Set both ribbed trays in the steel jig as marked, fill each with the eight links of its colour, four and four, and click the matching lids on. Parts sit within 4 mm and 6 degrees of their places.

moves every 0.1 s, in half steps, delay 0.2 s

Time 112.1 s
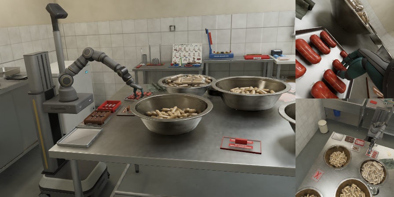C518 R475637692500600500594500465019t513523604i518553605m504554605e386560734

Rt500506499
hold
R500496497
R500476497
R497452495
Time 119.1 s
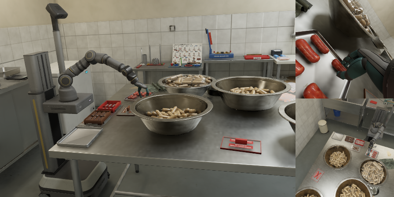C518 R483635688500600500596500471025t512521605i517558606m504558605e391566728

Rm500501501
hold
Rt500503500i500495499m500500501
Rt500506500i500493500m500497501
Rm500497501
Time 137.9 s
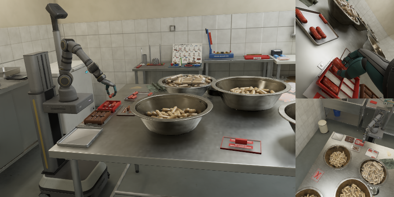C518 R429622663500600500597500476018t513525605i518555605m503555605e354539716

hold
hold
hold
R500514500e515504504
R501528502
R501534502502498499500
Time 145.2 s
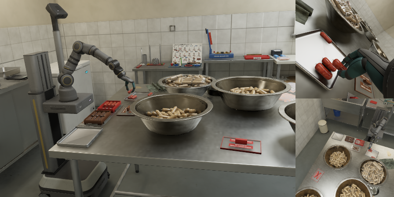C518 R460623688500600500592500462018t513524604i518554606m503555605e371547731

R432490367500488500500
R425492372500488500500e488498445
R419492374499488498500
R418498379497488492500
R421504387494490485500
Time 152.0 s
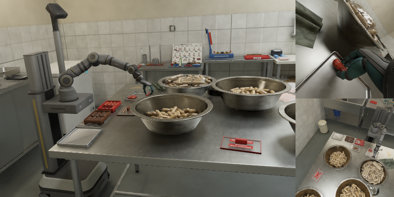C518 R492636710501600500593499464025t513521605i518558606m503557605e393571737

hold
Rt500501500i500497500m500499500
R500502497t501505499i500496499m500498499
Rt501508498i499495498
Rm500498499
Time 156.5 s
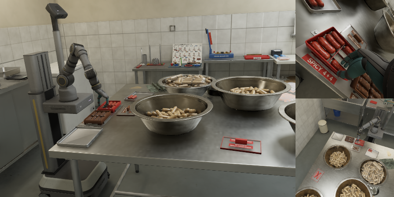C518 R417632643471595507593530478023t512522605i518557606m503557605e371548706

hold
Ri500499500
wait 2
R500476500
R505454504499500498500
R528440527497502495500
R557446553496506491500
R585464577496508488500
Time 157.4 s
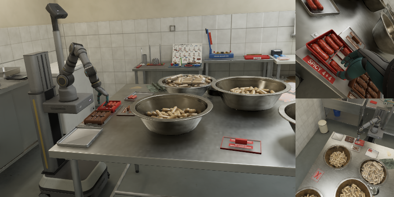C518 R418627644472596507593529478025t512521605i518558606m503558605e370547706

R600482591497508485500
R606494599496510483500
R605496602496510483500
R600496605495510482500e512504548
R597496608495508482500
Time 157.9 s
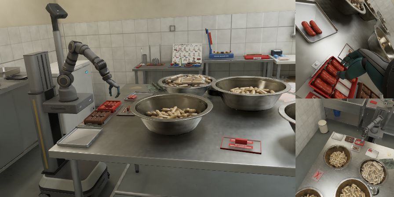C518 R438621662482598505594519471025t512521605i518558606m503558605e367544714

R593496613495510482500
R588498612495510482500
R577504603494508485500
R562514586495506486500
R542524556
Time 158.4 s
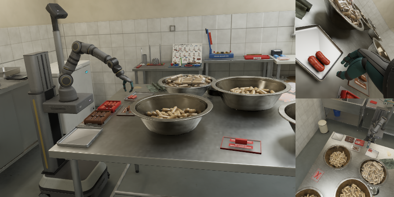C518 R459620686495600501593505463025t512521605i518558606m503558605e370546726

R523530530499502496500
R509522509
R501512502
hold
hold
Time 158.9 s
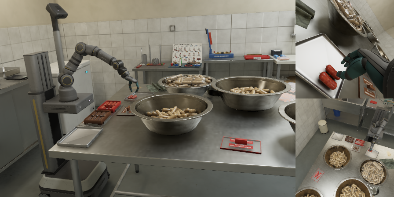C518 R467625696499600500592500461025t512521605i518558606m503558605e374550733

hold
R499518496499502498500
R500536493500504497500
R500546493502506499500
R499540496
R499530498
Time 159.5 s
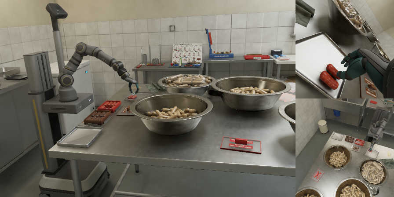C518 R467628696500600499592499460025t512521605i518558606m503558605e375550733

R499524498
R500520497
R502518499
hold
R500504500
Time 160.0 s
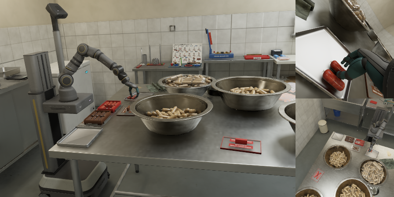C518 R466635695500600500591500458025t512521605i518558606m503558605e378552732

hold
Rt500504500i500495500m500497500
Rt500506500i500493500m500494500
Ri500493500
Rt500501499i499497499
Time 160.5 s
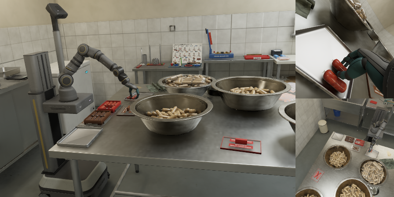C518 R467637695500600500591500458024t512521605i518557606m503558605e379553732

Rt501506498i499495498m500499499
Rt501510497i499494497
hold
Ri500495499m500498499
Rt501508498
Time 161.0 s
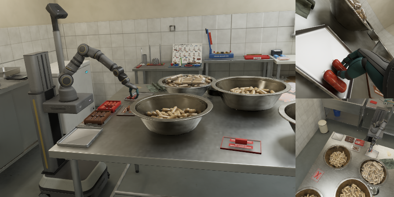C518 R467637695500600500591500458018t512523605i518553606m503554605e379553732

Ri500494499
hold
hold
R499478498
R498454494
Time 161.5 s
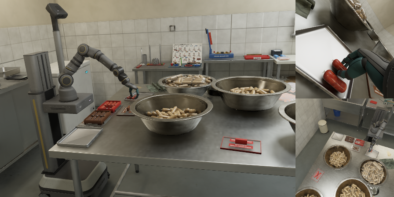C518 R467637695500600500591500458018t512524604i518553606m503555605e379553732

R488434472500498500500
R473430443500496500500
R456448409500492500500e467470452
R444468388498490501500e470476440
R436484377498488501500e473482433
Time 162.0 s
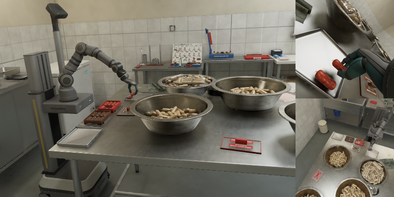C518 R465627691501600500591499459018t512524604i518553606m503555605e374549730

R430490376501488502500
R423490378501488502500
R419490384500488500500
R412490388498488501500
R412492395498490501500
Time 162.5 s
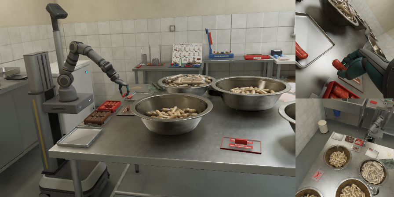C518 R450623665500600500594500467018t512524604i518553606m503555605e368545716

R419500408498490501500
R433510425500492500500
R456522450500494500500
R476528473
R490522490
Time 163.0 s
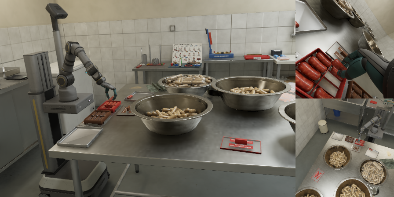C518 R432622644500600500597500475018t512524604i518553606m503555605e364544706

hold
hold
hold
R503514500501498502500
R504528502
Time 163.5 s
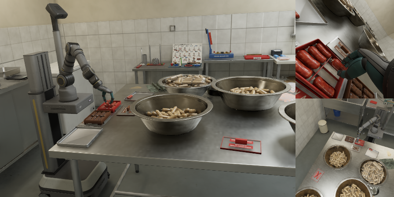C518 R429626640500600500597500476018t512524604i518553606m503555605e365545703

R503534500
R501530502t500506499i500495498
Rt500502500i500498500m500499500
R500508500t500499500i500501500m500501500
Rt500499500i500502500m500502500
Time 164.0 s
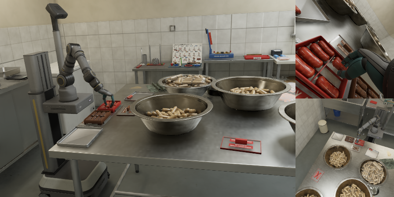C518 R429631640500600500597500477018t512523604i518553606m503554605e367547702

Rt500498500i500502500m500503500
Rt500498500i500503500m500503500
hold
Rt501500500i500504500m500501500
Rt501500500i500502500
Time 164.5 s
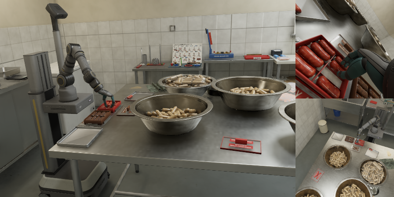C518 R429632640500600500597500477024t512521605i518556606m503558605e367547702

hold
hold
hold
R503474500
R507450507
R530444540500502500500
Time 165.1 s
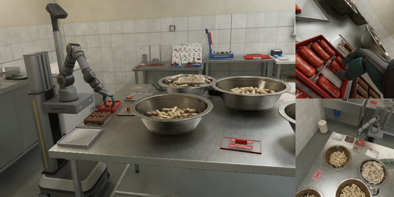C518 R429632640500600500597500477025t513521605i518558606m503558605e367547702

R557456578500508500500i499500499
R578474609500510500500e496486557
R586484623500512500500e502490559
R583490630502512499500e504494558
R575492635500514497500
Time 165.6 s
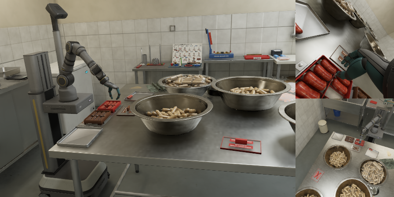C518 R439622654499600500596501473025t513521605i517558605m503558605e364544709

R564492641500514497500
R556494644499512498500
R548500632500512500500
R540510613502510499500
R527522577
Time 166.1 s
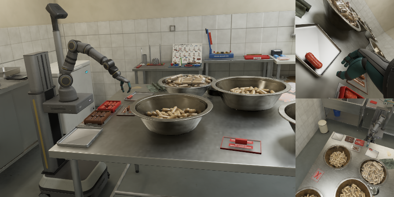C518 R455621685500600499593500464025t513521605i517558605m503558605e365543722

R515530543502504499500
R504524517
hold
R500502500
hold
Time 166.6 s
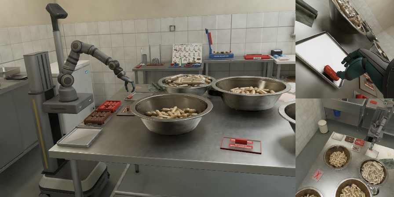C518 R459625698500600500591500459025t513521605i517558605m503558605e368545731

hold
R497518500
R494534502500502500500
R494546502
R496542501500502500500
R502530496
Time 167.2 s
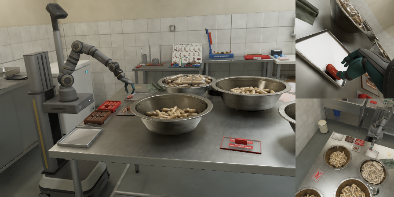C518 R459629699500600500591500459025t513521605i517558605m503558605e368546731

R508516494
R511510495
R507512495
R500514497
R496512501
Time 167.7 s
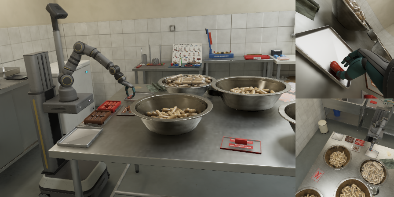C518 R460635698500600500591500458025t513521605i517558605m503558605e372548731

hold
R498504501
hold
Rt500503500i500498500m501497500
R499500498t500506500i500496500m501495500
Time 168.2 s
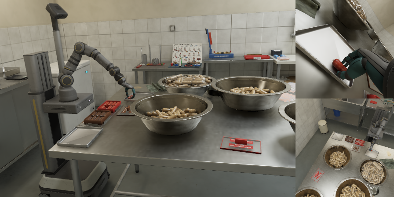C518 R459637698500600500591500458025t513521605i517558605m503558605e372548731

Rm500495500
Rt500505500i500496500m500494500
Rt500503499i501500500m500499499
Rt500507498i500497499m500498499
Rt500508497m500498498
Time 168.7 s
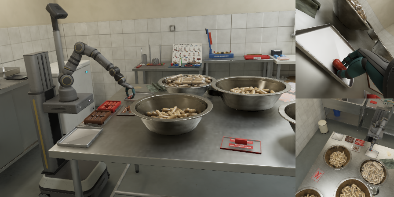C518 R459637698500600500591500458019t513524605i517555605m503554606e372548731

Rt500508498i500495499m500496499
hold
hold
R500476497
R498454494
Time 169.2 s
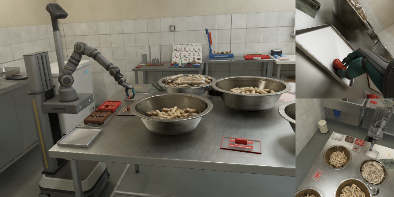C518 R459637698500600500591500458018t513525604i518555605m503555606e373548731

R489434471500498500500
R478432440501494502500e467476470
R464446403501492502500
R454468381501488502500
R444484371500486500500
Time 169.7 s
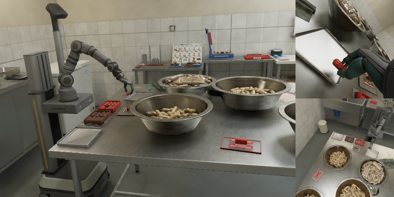C518 R457626692500600500592500460018t513525605i518555605m503554606e368545729

R437488368498486501500
R427490375498486501500
R419490381500486500500
R409490388500486500500
R407492394500486500500
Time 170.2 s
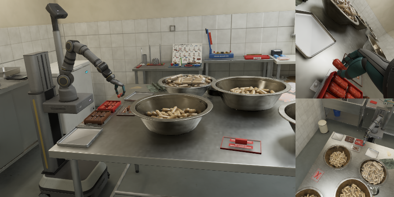C518 R443622664499600500595501470018t513525605i518555605m503554606e363542715

R414500409498488501500
R429510426498490501500
R453522450
R475528471
R492522489
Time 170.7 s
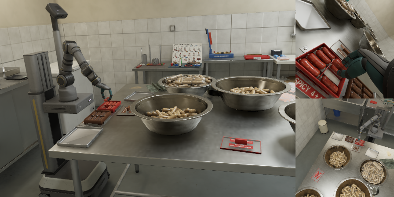C518 R425622644500600500598500479018t513525605i518555605m503554606e359542706

hold
R500502500
hold
hold
R500514500502498499500
R500526500
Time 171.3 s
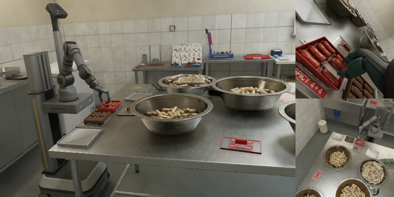C518 R422626642500600500598500479018t513525605i518555605m503554606e361543704

R500534500
R501528502t500506499i499497499m500497499
R501518502t500502500i500499500m500499500
R500508500t500499500i500501500m500501500
Rt500499500i500502500m500502500
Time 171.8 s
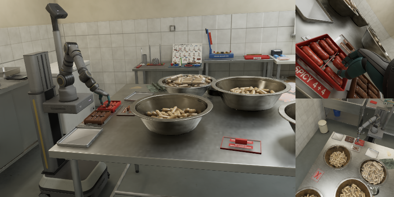C518 R423631642500600500598500480018t513524605i518555605m503554606e362545702

Rt500498500i500502500m500502500
Rt500498500i500503500m500503500
Rt500497500
Ri500501500
Ri500499500
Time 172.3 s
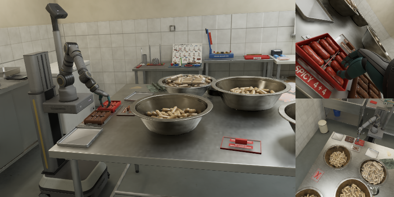C518 R422632642500600500598500480023t513522605i518558605m503557606e363545702

Ri500499500
hold
Rt500498500
hold
hold
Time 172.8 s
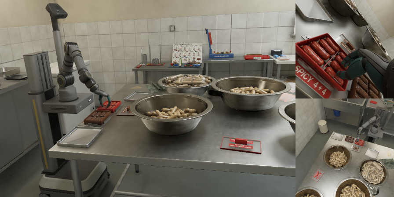C518 R423632642500600500598500480025t513521605i518558605m503559606e363545702

hold
R500496500
R502480506
R504464517
R508466529t500501500
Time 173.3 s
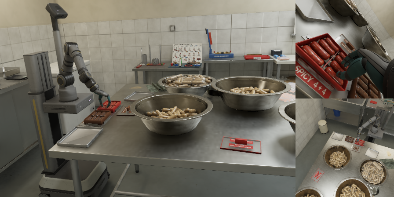C518 R422631642500600500598500480026t513520605i518558605m503559606e363545702

R508480536m500500499
R507494527
R503498515
R502500503
hold
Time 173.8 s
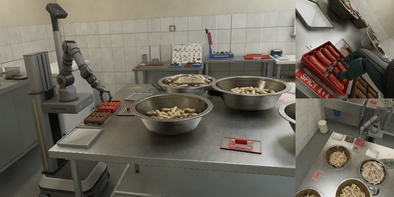C518 R424626648500600500598500480025t513520605i518558605m503558605e359542706

hold
Rt504502500i500504500
Rt523512498i501519500m500511503
Rt540529488i503540493m500533502
Rt540544474i504553482m500558490
Rt521552463i503542480m501556481
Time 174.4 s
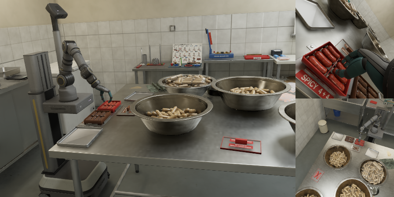C518 R424626648500600500598500480028t525525605i518568606m503564607e358542706

Rt498544466i502525482m501539479
Rt490527478i501511489
Rt491511492i501505494m500505495
Rt495499503i502499500m500484511
Rt493491511i502487510m500436516
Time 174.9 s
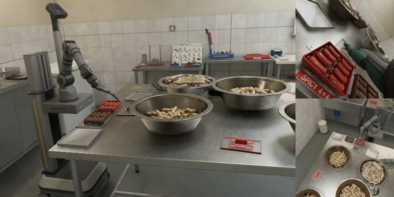C518 R424626648500600500598500480026t553582565i522616587m504626589e358542706

Rt486485514i502483513m500410486
Rt481483514i502483511m501425457
Rt484488508i501489506
Rt491494502
Rt496499499i500498500
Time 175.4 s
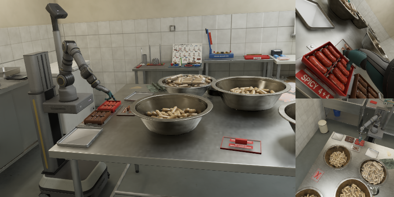C518 R424626648500600500598500480000t534570579i524597601m504535573e358542706

Rt499499499i500499500m500500495
R500508500m500501496
R502524499i500503498m500501496
R500534497498500501500i500504498
R500532497e518508495
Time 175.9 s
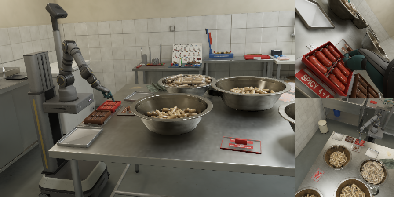C518 R424627648500600500598500480000t528566580i524589604m505533555e359542706

R500524497e515506497
R502518499e512506496
R501512502e506504498
R502506506
R501502509
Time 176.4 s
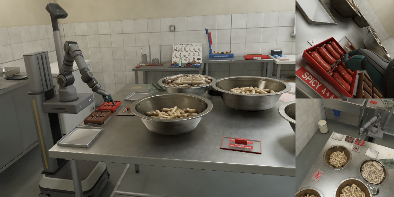C518 R424633647500600500598500480000t528566580i523589604m505534554e362544705

R502500510
R503492508
R502476506
R501462502
R500458500
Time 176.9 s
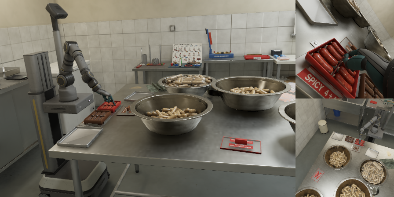C518 R424633649500600500598500480000t528566580i523589604m505534554e362543706

R500468497
hold
R502494499
hold
hold
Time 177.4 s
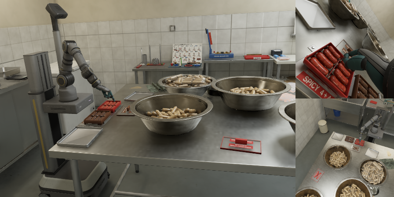C518 R424626649500600500598500480000t528566580i523589604m505534554e359542708

hold
Rt500498501m500500501
R500500500t499486514i499502499m500499511
Rt494462525i497501499m499509534
Rt489439524i495500500m499535548
Rt488438513m498554541
Rt489454501m499549520
Rt493475496m500529504
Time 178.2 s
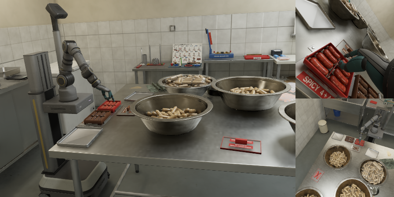C518 R424626649500600500598500480014t524536602i520587605m504539585e358542708

Rm500512499
hold
R506494498
R515482494t500499500
R537476486500498500500t500509501i500495501m500495500
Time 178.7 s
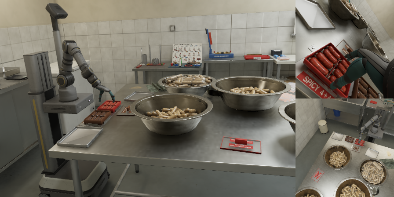C518 R424626649500600500598500480081t513491603i518588605m503589605e358542708

R574482473t500515502i500490501m500490500
R609494463t500516501i500488500m500488500
R630502456500498497500t500513500m500488500
R630506456500498497500t500511500i500493499m500488500
R616514460t500512500i500490500m500488500
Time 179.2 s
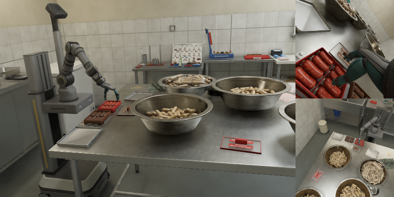C518 R436623645499600500598501481065t513502605i518578606m503581605e366546705

R591522470t500512500i500487500m500488500
R558530482t500505500i500488500m500488500
R529530489t500503500i500495500m500495500
Rt500503500i500495500m500495500
Ri500498500m500500499
